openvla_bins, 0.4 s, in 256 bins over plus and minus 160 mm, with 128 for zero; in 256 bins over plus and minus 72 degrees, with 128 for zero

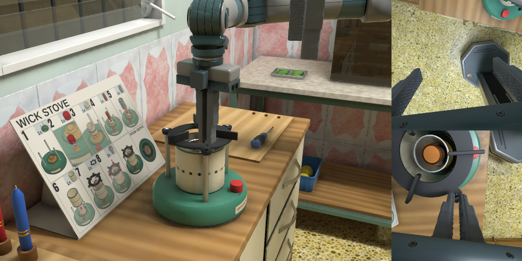R 25 15 976, 0 92 38, 84 20 -50, 10. L 170 -143 708, 0 92 38, 6 -38 92, 128. Base. Camera 1455, 0 -92 -38

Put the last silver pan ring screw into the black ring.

128 128 130 128 128 128 14 128 128 128 128 128 128 255 128 128 128
